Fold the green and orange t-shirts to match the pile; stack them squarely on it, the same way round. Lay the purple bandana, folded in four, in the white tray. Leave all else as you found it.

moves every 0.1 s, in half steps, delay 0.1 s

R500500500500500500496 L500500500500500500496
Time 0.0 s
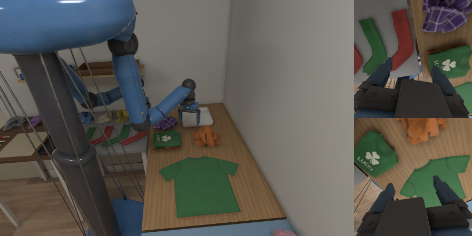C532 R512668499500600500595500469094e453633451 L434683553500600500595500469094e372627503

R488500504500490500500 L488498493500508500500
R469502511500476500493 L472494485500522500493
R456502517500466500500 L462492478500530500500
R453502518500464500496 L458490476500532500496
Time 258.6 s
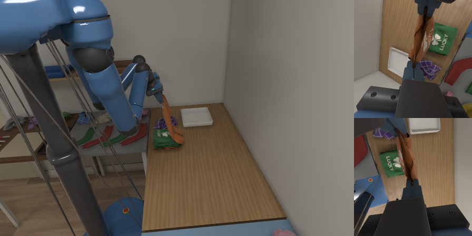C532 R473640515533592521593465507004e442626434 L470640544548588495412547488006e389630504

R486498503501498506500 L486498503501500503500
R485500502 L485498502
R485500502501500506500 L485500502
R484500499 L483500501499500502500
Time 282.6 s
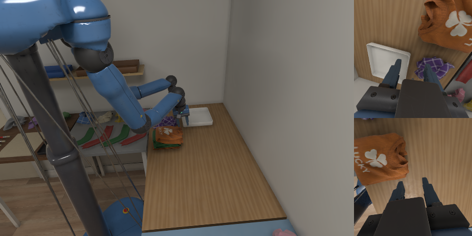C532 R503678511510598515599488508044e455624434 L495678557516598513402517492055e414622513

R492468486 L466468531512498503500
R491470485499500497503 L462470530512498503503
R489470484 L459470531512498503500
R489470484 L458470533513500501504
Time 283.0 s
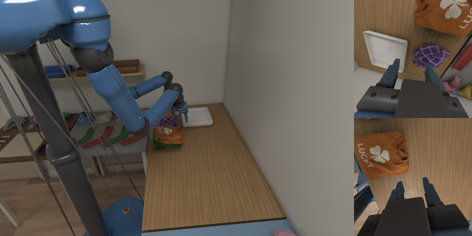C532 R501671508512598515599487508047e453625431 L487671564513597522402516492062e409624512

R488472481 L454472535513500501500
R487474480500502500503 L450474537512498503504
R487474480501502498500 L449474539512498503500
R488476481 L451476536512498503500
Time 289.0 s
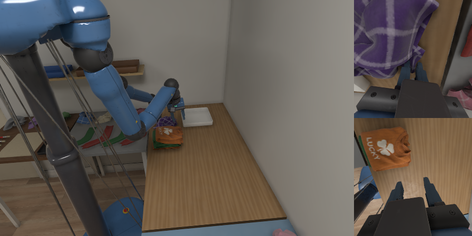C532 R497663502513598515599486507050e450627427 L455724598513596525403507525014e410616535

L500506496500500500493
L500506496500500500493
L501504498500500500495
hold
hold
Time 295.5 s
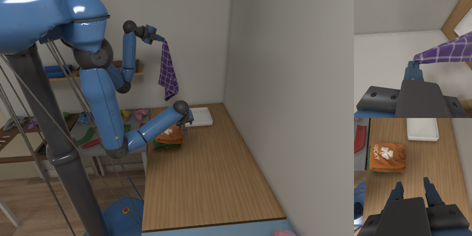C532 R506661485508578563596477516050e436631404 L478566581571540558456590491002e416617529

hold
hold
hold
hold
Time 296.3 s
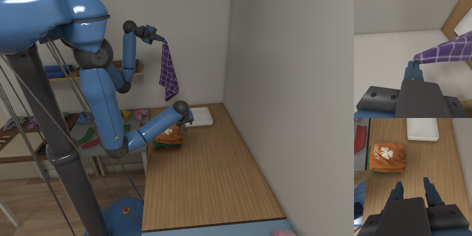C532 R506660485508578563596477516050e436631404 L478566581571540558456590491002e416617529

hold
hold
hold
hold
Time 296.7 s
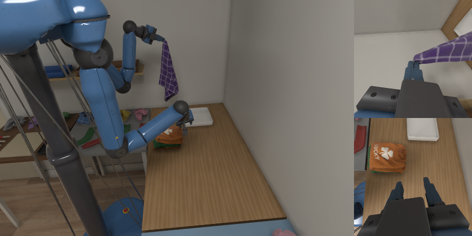C532 R506660485508578563596477516050e436631404 L478566581571540558456590491002e416617529

hold
hold
hold
hold
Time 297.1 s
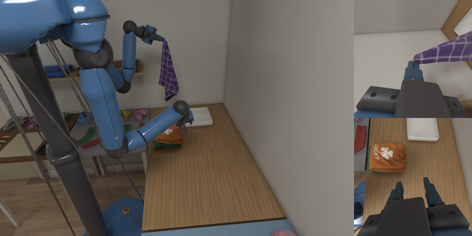C532 R506661485508578563596477516050e436631404 L478566581571540558456590491002e416617529

hold
hold
hold
hold
hold
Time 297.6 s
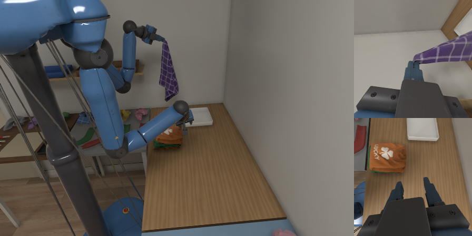C532 R506661485508578563596477516050e436631404 L478566581571540558456590491002e416617529

hold
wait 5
B500500493
B500500480
B500500464
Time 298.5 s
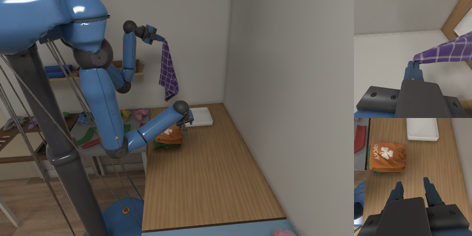C532 R506660484509578562596477515050e436631404 L479566580571540557456590491002e417617528

B500500450
B500500440
L502498497 B500500435
B500500434
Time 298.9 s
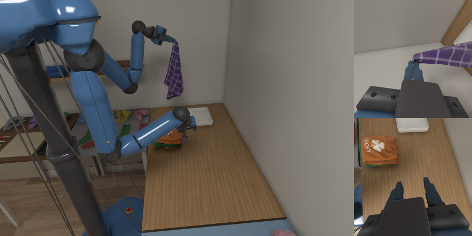C532 R512661464519578560597477499050e428631396 L501566564580540544455590499002e433617522

B500500437
B500500445
B500500456
B500500470
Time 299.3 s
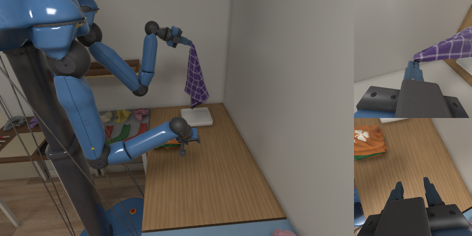C532 R515661443529578556596477483050e422631391 L521565543586540531456589506002e445617515

B500500486
hold
hold
B500500500
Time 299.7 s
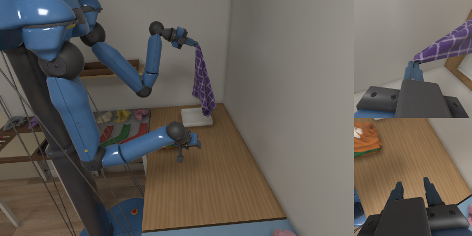C532 R515661436532578554595477477050e419631389 L526565536588540526456590509002e449617512

hold
hold
hold
hold
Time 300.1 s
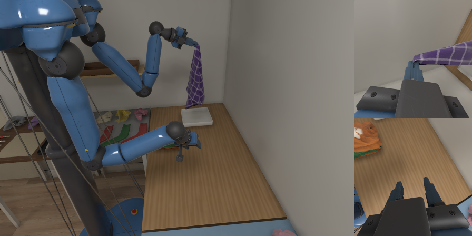C532 R515660436532578554595477477050e419631389 L526565536588540525456590509002e449617512

hold
hold
hold
hold
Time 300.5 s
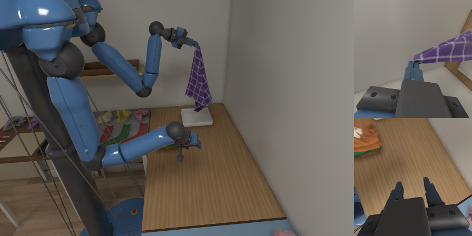C532 R515661436532578554595477477050e419631389 L526565536588540526456590509002e449617512

hold
hold
hold
hold
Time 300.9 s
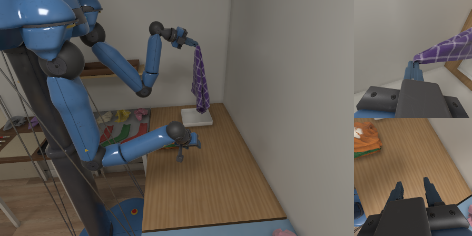C532 R515661436532578554595477477050e419631389 L526565536588540526456590509002e449617512

hold
hold
hold
hold
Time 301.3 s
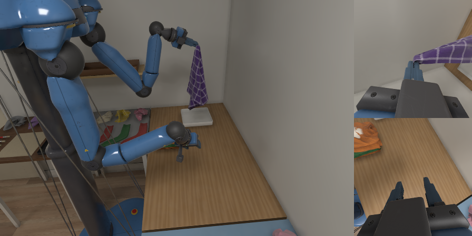C532 R515660436532578554595477477050e419631389 L526565536588540526456590509002e449617512

hold
hold
hold
hold
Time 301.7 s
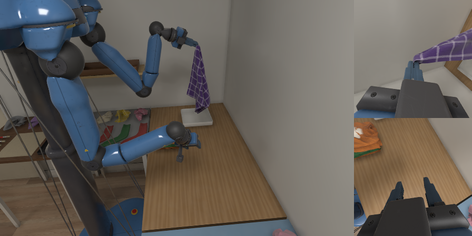C532 R515661436532578554595477477050e419631389 L526565536588540526456590509002e449617512

hold
hold
hold
hold
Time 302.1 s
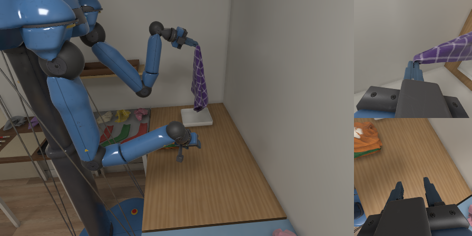C532 R515661436532578554595477477050e419631389 L526565536588540526456590509002e449617512

hold
hold
hold
hold
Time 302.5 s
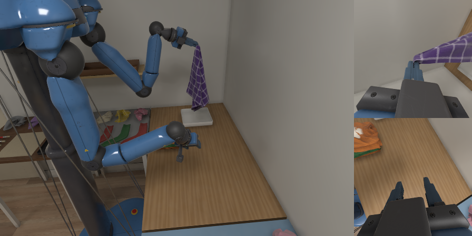C532 R515661436532578554595477477050e419631389 L526565536588540526456590509002e449617512

hold
hold
hold
hold
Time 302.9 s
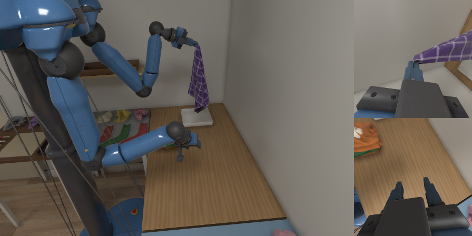C532 R515661436532578554595477477050e419631389 L526565536588540526456590509002e449617512

hold
hold
hold
hold
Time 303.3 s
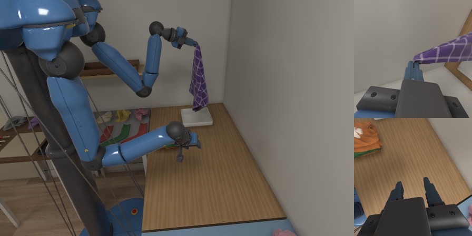C532 R515661436532578554595477477050e419631389 L526565536588540526456590509002e449617512

hold
hold
hold
hold
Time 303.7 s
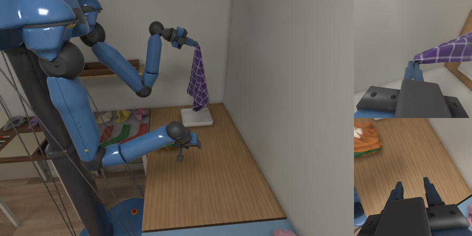C532 R515661436532578554595477477050e419631389 L526565536588540526456590509002e449617512

hold
hold
hold
hold
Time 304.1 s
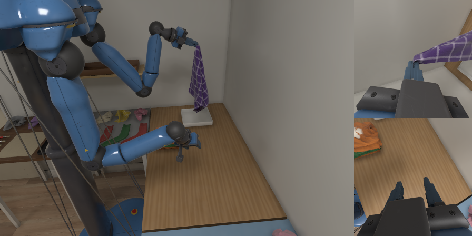C532 R515661436532578554595477477050e419631389 L526565536588540526456590509002e449617512

hold
hold
hold
hold
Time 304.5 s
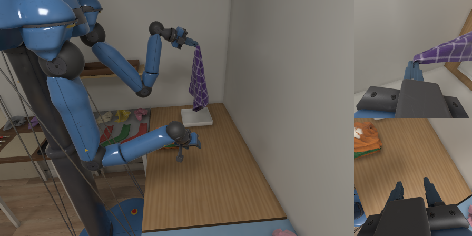C532 R515661436532578554595477477050e419631389 L526565536588540526456590509002e449617512

hold
hold
hold
hold
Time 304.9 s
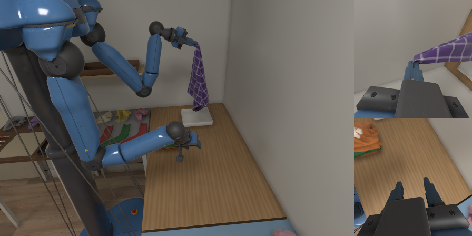C532 R515661436532578554595477477050e419631389 L526565536588540526456590509002e449617512

hold
hold
hold
hold
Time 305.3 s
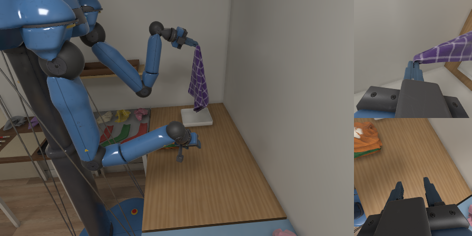C532 R515661436532578554595477477050e419631389 L526565536588540526456590509002e449617512

hold
hold
hold
hold
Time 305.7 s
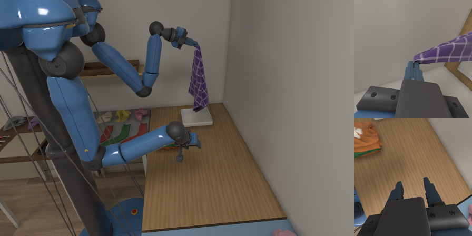C532 R515661436532578554595477477050e419631389 L526565536588540526456590509002e449617512

hold
hold
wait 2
R498504499506502499500 L506506480497500501500
R498508499511504498500 L511512460493502500500
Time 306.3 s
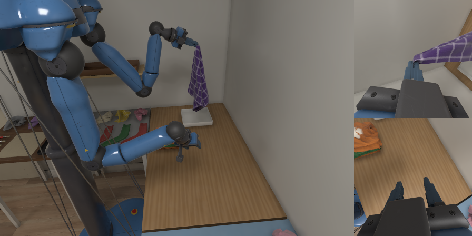C532 R515661436533577555594477476050e418631389 L527566535588541525456590508002e449617511

R498512496513506499500 L513512454492502502500
R498512496513506499500 L513512454492502502500
R498510496513506499500 L514514455492502502500
R498510499511504498500 L513516456492502502500
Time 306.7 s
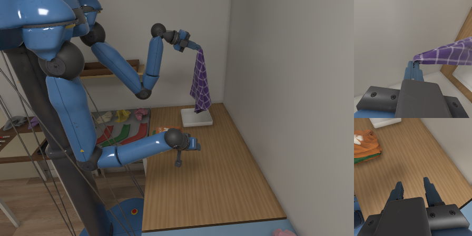C532 R514663436536570561593478470050e414631389 L530569524588543521455589503002e449618506

R498512499512504496500 L511514457492502502500
R498510499514506497500 L511514457492502502500
R497510498513506499500 L511514457492502502500
R497510498513504499500 L509514456490502501500
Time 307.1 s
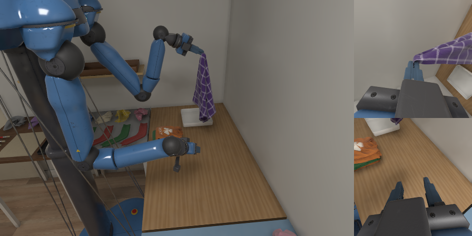C532 R514666436539564566591479465050e412631389 L532572516587546518454589498002e449618502

R499510497513504499500 L509516456490502501500
R499510497511506498500 L508516458492502502500
R498510499511506498500 L508516458492502502500
R497510498513504499500 L505516458492502502500
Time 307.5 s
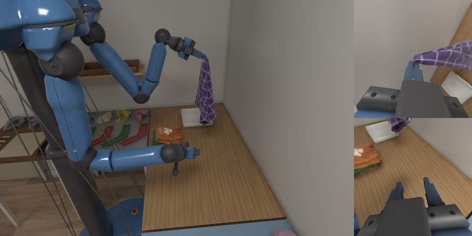C532 R514668435543557570590482459050e409630389 L535576505587548513453588492002e448619497

R497510498514504497500 L503516457492502502500
R498512499514506497500 L503516457492502502500
R499512497511506498500 L502516459491500504500
R498510496511504498500 L501518461492500505500
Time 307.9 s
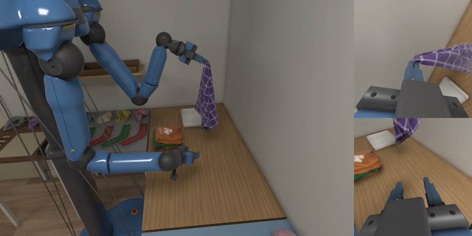C532 R513671435547550573588485455050e407630389 L535580497586550509451586487002e446620494

R498510496513504499500 L502518459495500504500
R499510497513506499500 L501518461495500504500
R499510497513506499500 L501518461492500505500
R498510496511506498500 L501518461492500505500
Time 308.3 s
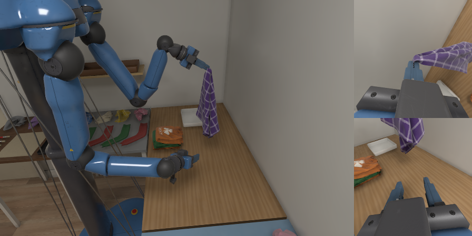C532 R513673434550542576586488450050e406630389 L536584488584553507448584483002e445620490

R497510498511504498500 L501520461495500504500
R497510498513504499500 L501520461495500504500
R498510496514506497500 L501520461493500503500
R498510496514506497500 L500520462493500503500
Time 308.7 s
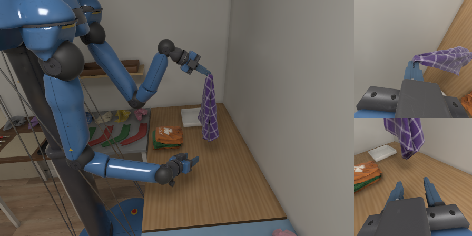C532 R513676433554532578583492445050e406630390 L537589478582557504445581479002e443621486

R498510496511504498500 L500520462494500506500
R499510497511504498500 L501520461494500506500
R499510497513506499500 L501520461495500504500
R498510496513506499500 L500520462493500503500
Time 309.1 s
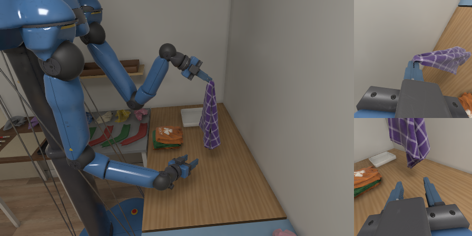C532 R512678432558524578581496441050e406630390 L537594469580559502443578476002e442621483

R498510496513504499500 L497522463492498505500
R499508497511504498500 L498520466495498504500
R499504497506504499500 L499512478496500502500
hold
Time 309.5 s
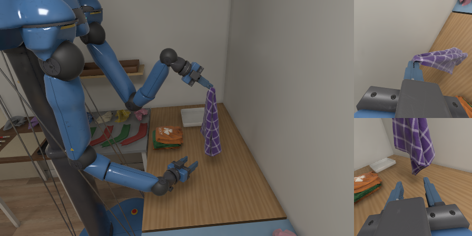C532 R512680432560518578579500439050e407630390 L537598462579562500441576472002e441621481

R500500500
hold
hold
hold
